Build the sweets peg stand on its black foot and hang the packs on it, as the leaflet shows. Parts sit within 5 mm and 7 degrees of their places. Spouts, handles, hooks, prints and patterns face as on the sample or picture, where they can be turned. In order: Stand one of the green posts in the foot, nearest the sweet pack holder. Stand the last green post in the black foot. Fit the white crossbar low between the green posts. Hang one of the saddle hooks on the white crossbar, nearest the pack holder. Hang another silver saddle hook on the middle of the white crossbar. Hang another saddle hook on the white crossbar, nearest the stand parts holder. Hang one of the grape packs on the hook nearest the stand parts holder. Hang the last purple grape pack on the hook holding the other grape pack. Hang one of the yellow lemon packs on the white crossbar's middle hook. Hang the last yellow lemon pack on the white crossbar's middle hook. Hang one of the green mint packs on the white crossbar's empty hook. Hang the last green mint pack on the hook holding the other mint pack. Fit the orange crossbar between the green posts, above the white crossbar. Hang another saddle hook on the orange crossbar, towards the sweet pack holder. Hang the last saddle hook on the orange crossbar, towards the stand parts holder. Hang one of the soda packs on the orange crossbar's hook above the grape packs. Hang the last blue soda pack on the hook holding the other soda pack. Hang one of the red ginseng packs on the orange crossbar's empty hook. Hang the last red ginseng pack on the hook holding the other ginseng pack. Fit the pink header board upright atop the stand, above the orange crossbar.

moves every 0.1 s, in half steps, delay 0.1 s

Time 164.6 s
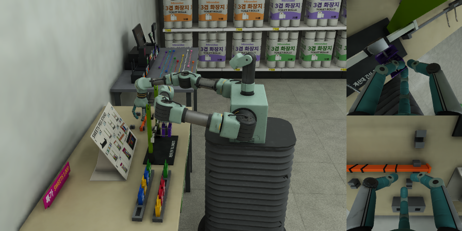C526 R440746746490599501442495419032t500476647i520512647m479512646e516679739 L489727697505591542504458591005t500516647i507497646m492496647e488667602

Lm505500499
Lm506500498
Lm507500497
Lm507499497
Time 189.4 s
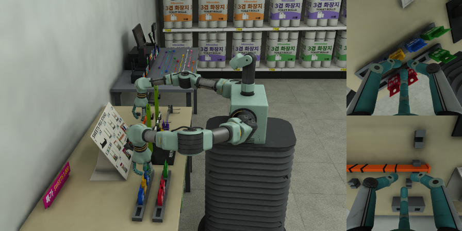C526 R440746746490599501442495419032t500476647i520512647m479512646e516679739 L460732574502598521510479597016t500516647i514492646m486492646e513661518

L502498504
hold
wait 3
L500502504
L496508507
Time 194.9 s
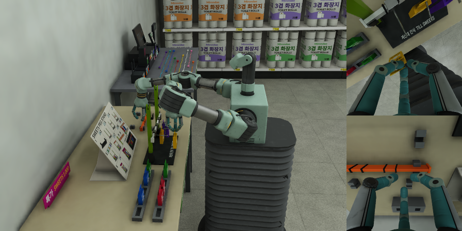C526 R440746746490599501442495419032t500476647i520512647m479512646e516679739 L497714645501599513510486599006t500516647i508495647m493495647e496639569

L498544624497500501500
L492542622e489530632
L487538610
L484534595
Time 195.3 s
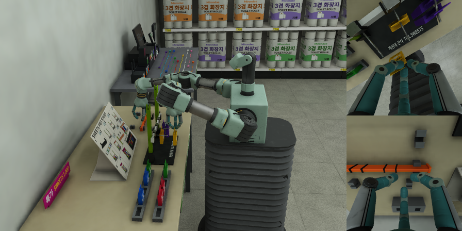C526 R440746746490599501442495419032t500476647i520512647m479512646e516679739 L496720664502599512510488599006t500516647i508495647m493495647e494642586

L486524568
L490516545500500500500
L496506523
hold
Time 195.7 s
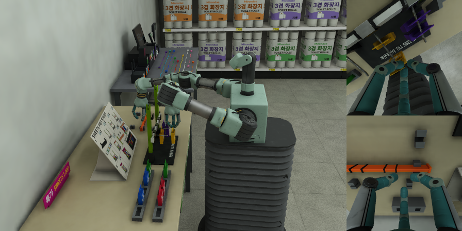C526 R440746746490599501442495419032t500476647i520512647m479512646e516679739 L494725676502599511510489599006t500516647i508495647m493495647e494647601

L502498501
hold
hold
hold
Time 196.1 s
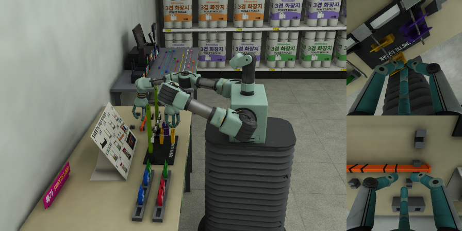C526 R440746746490599501442495419032t500476647i520512647m479512646e516679739 L494725676502599511510489599006t500516647i508495647m493495647e494647602

hold
L501496494
hold
hold
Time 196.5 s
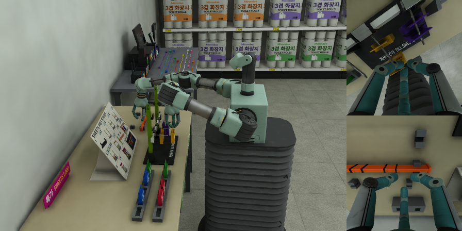C526 R440746746490599501442495419032t500476647i520512647m479512646e516679739 L493725676502599511510488599006t500516647i508495647m493495647e493647601

hold
hold
L496498500503500502500
L488498500506500501500
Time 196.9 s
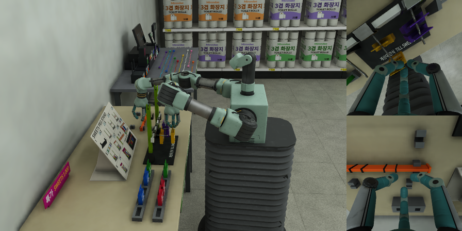C526 R440746746490599501442495419032t500476647i520512647m479512646e516679739 L493725676501599512510488599006t500516647i508495647m493495647e493647601

L481498501508500502500
L477498500
L477500500504500500500
L478504501
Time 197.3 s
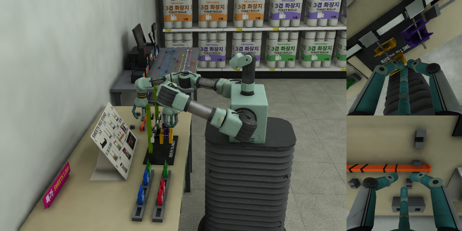C526 R440746746490599501442495419032t500476647i520512647m479512646e516679739 L490725677501599515510485598006t500516647i508495647m493495647e493648600

L484508500
L488508500
L497506498
L499502497
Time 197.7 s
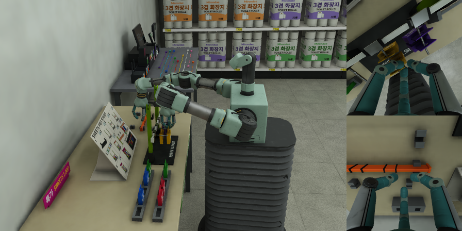C526 R440746746490599501442495419032t500476647i520512647m479512646e516679739 L487727677501599516510484598006t500516647i508495647m493495647e492650600

hold
hold
Li499501500m500501500
Li499500500m500501500
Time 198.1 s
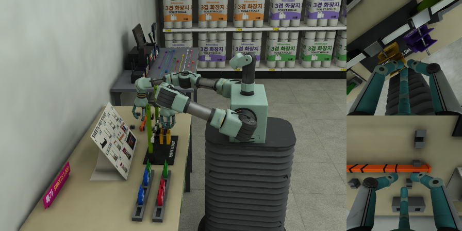C526 R440746746490599501442495419032t500476647i520512647m479512646e516679739 L487727677501599516510484598006t500516647i508495647m493495647e492650600

Lt500501500i501500500m500499500
L503494499t500503500i502498500m499498500
L503488502499500502500t500504500i503498500m497498500
L505480503498502503500t500501500
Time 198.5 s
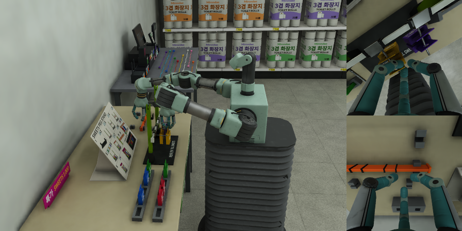C526 R440746746490599501442495419032t500476647i520512647m479512646e516679739 L487726677501599515510484598011t500518647i510494647m491494647e492650600

L506474501496508511500t500498500i504497500m495497500
L508474498493514519500t500497500
L508478493489520526500
L511486488487524530500
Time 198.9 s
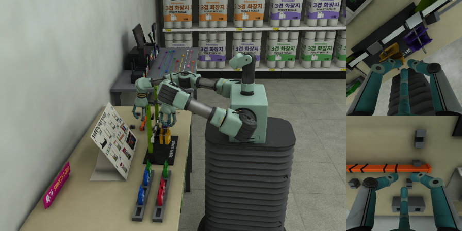C526 R440746746490599501442495419032t500476647i520512647m479512646e516679739 L488723677493599512517489598016t500516647i513492647m487492647e495645602

L508492486485526533500i501500499
L509494484485526533500m500500499
L509498484485526533500
L509498484486526531500
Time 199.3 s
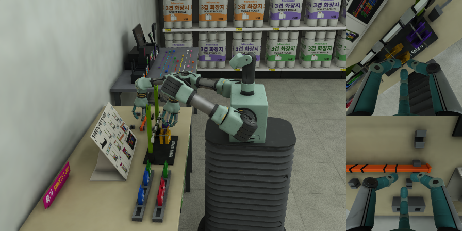C526 R440746746490599501442495419032t500476647i520512647m479512646e516679739 L488722675476597506532502595016t500516647i514492646m487492646e500638606

L508502486486526531500
L510506487488526532500
L509508489486524531500
L508510491488522528500
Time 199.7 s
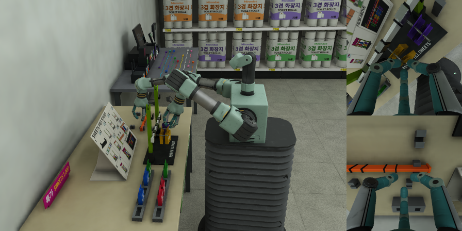C526 R440746746490599501442495419032t500476647i520512647m479512646e516679739 L489723673461592504543515589016t500516647i514492646m487492646e503634610

L501512494491514520500
L494516494496508511500
L486512496
L480506498
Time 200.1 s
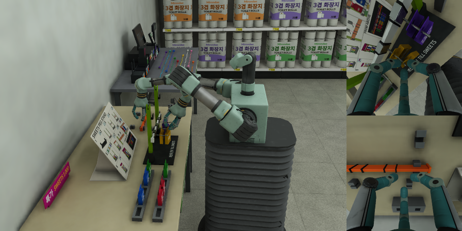C526 R440746746490599501442495419032t500476647i520512647m479512646e516679738 L488726673452587503548524584016t500516647i514492646m487492646e506632615

hold
hold
hold
hold
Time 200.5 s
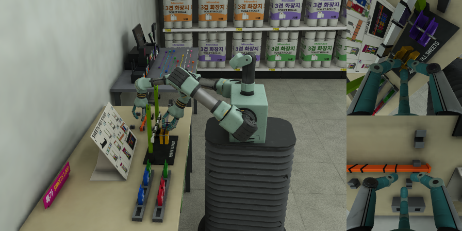C526 R440746746490599501442495419032t500476647i520512647m479512646e516679739 L486726673452588503548524584016t500516647i514492646m487492646e506633614

hold
hold
hold
hold
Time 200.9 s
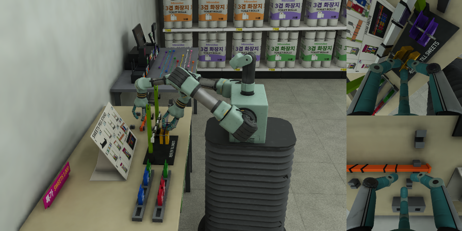C526 R440746746490599501442495419032t500476647i520512647m479512646e516679739 L486726673452587503548524584016t500516647i514492646m487492646e506633614

hold
hold
L496498500499502502500
L490496501
L488496500
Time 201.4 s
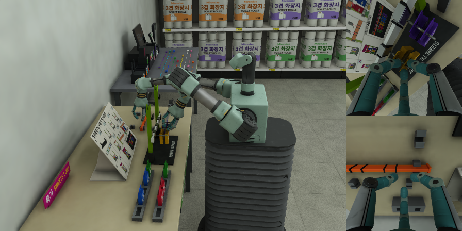C526 R440746746490599501442495419032t500476647i520512647m479512646e516679739 L486726673451587503549525584016t500516647i514492646m487492646e506633615

L494496499
L506492497
L519486495
L530468492
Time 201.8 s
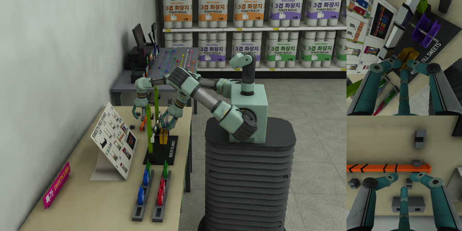C526 R440746746490599501442495419032t500476647i520512647m479512646e516679739 L484725673451587503549525584016t500516647i514492646m487492646e506633614

L537456484503500499500
L534458462503498495500
L526470434505494491500
L518484404508490486500
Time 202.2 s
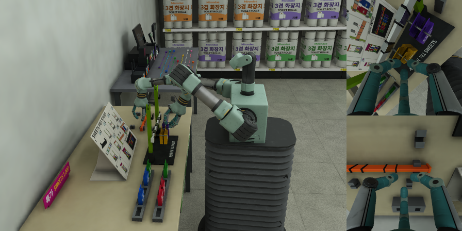C526 R440746746490599501442495419032t500476647i520512647m479512646e516679739 L490719670452588503549523584016t500516647i514492646m487492646e508627609

L514494383510488483500
L511500373512486479500
L509506369512486479500e475510352
L500510368513484477500e480520343
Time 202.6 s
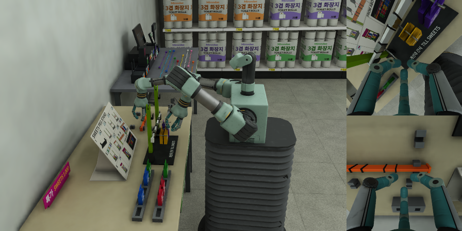C526 R440746746490599501442495419032t500476647i520512647m479512646e516679738 L493719652460592506545514588016t500516647i514492646m487492646e503627587

L493514369514484476500
L479516372513482473500
L465522376514482471500
L446526386515482470500
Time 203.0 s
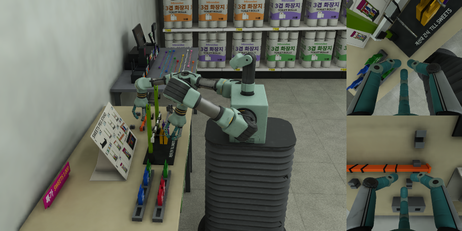C526 R440746746490599501442495419032t500476647i520512647m479512646e516679739 L491721630473596511537500593016t500516647i514492646m487492646e502633559

L428530396517480471500
L409532413518478469500
L399532430518478469500
L398528453517480471500
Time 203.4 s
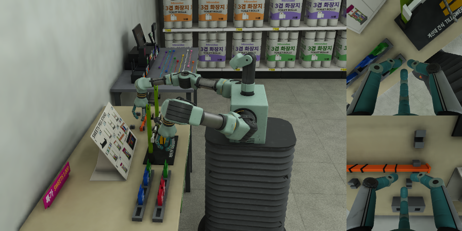C526 R440746746490599501442495419032t500476647i520512647m479512646e516679739 L480727614488598518525485596016t500516647i514492646m487492646e504646538

L407524469515482474500
L428516484511486481500
L451510493508490486500
L476504498
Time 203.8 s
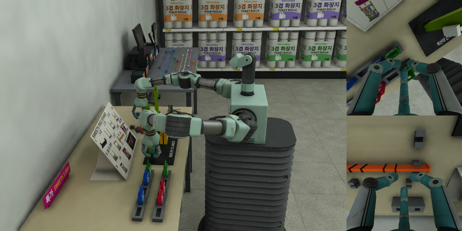C526 R439746746490599501442495419032t500476647i520512647m479512646e516679739 L465731608501597526512474596016t500516647i514492646m487492646e501654536

L491500499
hold
hold
hold
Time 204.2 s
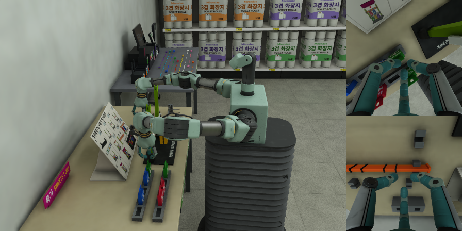C526 R440746746490599501442495419032t500476647i520512647m479512646e516679739 L463731608502596527510473596016t500516647i514492646m487492646e501655536

hold
L502496501
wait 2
L501504505
L499512509500498500500
L497526512e484514521
L496532511e484516521
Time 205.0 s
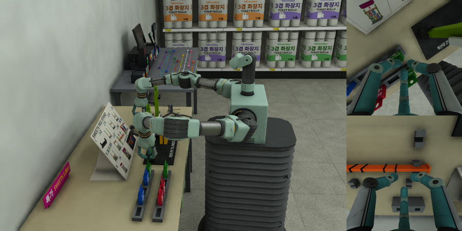C526 R440746746490599501442495419032t500476647i520512647m479512646e516679739 L462733610502596527510473596016t500516647i514492646m487492646e500656538

L497532510e486516517
L500526504e489516512
L502516501
hold
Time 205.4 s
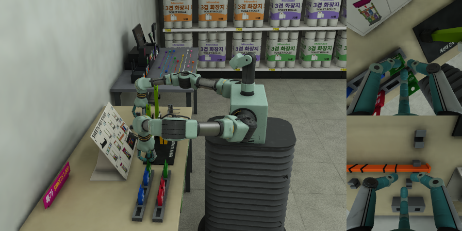C526 R440746746490599501442495419032t500476647i520512647m479512646e516679739 L461738611502596527509473596016t500516647i514492646m487492646e498658539

hold
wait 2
Li497502500m503502500
hold
Li497502500
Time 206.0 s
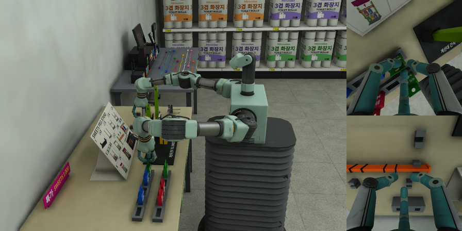C526 R440746746490599501442495419032t500476647i520512647m479512646e516679739 L462739611502596527509473596015t500516647i513493646m488492646e498658539

Li497502500m503502500
Li497502500m503502500
Li497502500m503502500
Li497502500
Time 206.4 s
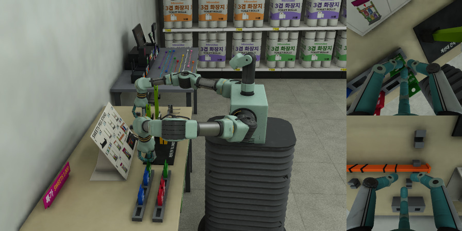C526 R440746746490599501442495419032t500476647i520512647m479512646e516679739 L462739611502596527509473596009t500516647i510495646m491495646e498658539

Lm502501500
Li498501500
Li497501500m503501500
Li496501499m504502499
Li495501499
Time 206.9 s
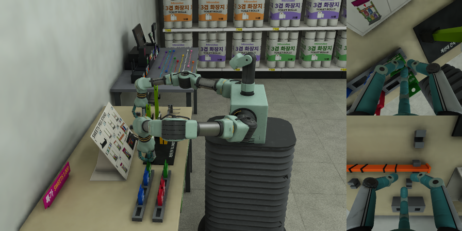C526 R440746746490599501442495419032t500476647i520512647m479512646e516679739 L462739611502596527509473596007t500516647i508496647m492496647e498658539

Li495500498
Li495500497m504501498
L503492499i496498498m505500497
L503480499
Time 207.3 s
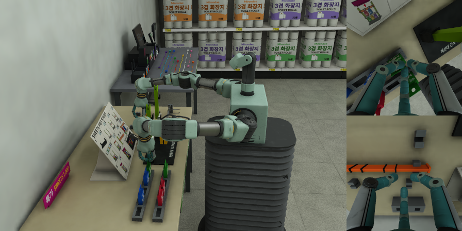C526 R440746746490599501442495419032t500476647i520512647m479512646e516679739 L462739611502596527509473596006t500516647i507496647m492497647e498658539

L504458500
L507434500
L521410500
L541394501498500499500
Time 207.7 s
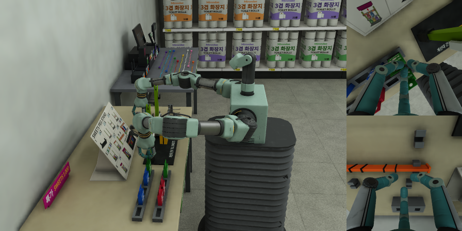C526 R440746746490599501442495419032t500476647i520512647m479512646e516679739 L462732611502596527509473596006t500516647i507495647m493495647e499656539

L565388507
L585392517496500500500
L598410531e529436510
L606430548495500501500e520438525
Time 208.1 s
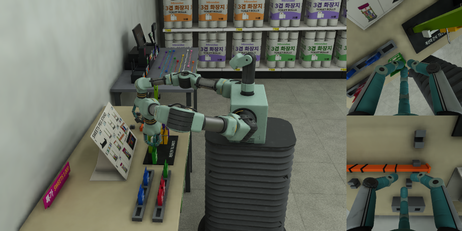C526 R440746746490599501442495419032t500476647i520512647m479512646e516679739 L472714612502596526509474596006t500516647i507495647m493495647e505646536

L607456566496500500500e506446545
L603482582494500499500
L587508597
L568532606496500500500
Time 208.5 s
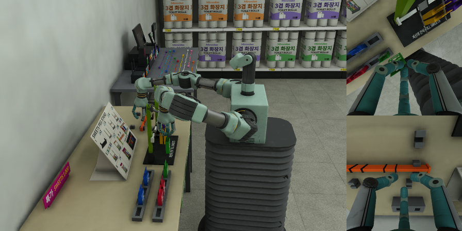C526 R440746746490599501442495419032t500476647i520512647m479512646e516679739 L491708626502597523509477597006t500516647i507495647m493495647e506634546

L543548613496500500500
L521560616
L501564611496500500500
L484562599
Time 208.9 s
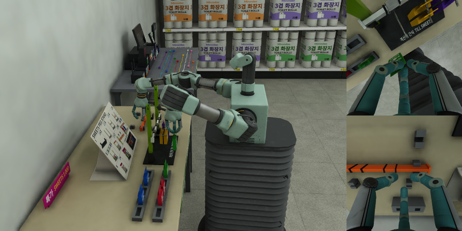C526 R440746746490599501442495419032t500476647i520512647m479512646e516679739 L495717645502598520509480598006t500516647i507495647m493495647e498636567

L478552578497500501500
L479536553e483526566
L487520530
hold
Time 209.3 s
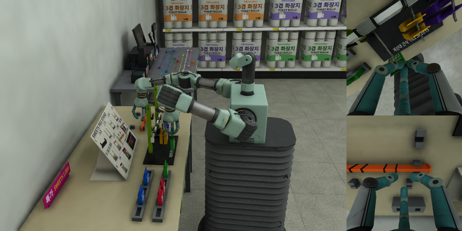C526 R440746746490599501442495419032t500476647i520512647m479512646e516679739 L492725656502598518509482598006t500516647i507495647m493495647e495640580

L499502502
hold
L501498498
hold
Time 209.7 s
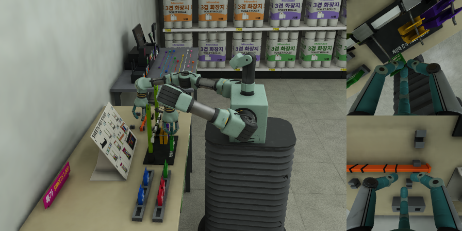C526 R440746746490599501442495419032t500476647i520512647m479512646e516679739 L491725657502598518509482598006t500516647i507495647m493495647e494640581

hold
hold
L502496497
hold
L501496494
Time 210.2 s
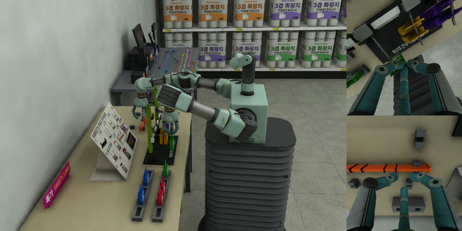C526 R440746746490599501442495419032t500476647i520512647m479512646e516679739 L491725657502598518509481598006t500516647i507495647m493495647e494640580

hold
L502498497
hold
hold
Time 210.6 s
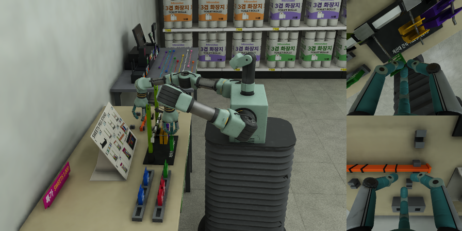C526 R440746746490599501442495419032t500476647i520512647m479512646e516679739 L491725656502598518509481598006t500516647i507495647m493495647e494640580

L497498498503500502500
L489500498505502503500
L482500499507502504500
L479502500507502504500
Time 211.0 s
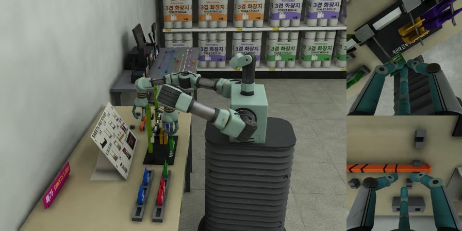C526 R440746746490599501442495419032t500476647i520512647m479512646e516679739 L490725657501598520510480597006t500516647i507495647m493495647e494641579

L477500500
L477500500
L477500500
L479502500
